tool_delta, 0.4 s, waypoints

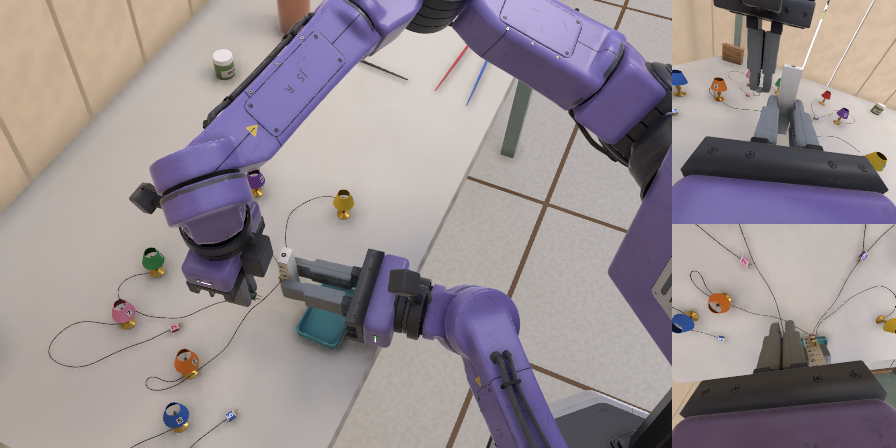R -113 695 446, 5 99 10, 29 -11 95, 7. L -51 704 467, -95 3 30, 29 -11 95, 19. Camera 774, -1 79 61, 100 1 0

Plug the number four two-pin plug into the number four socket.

R492499503500499502493 L500500500500500500481
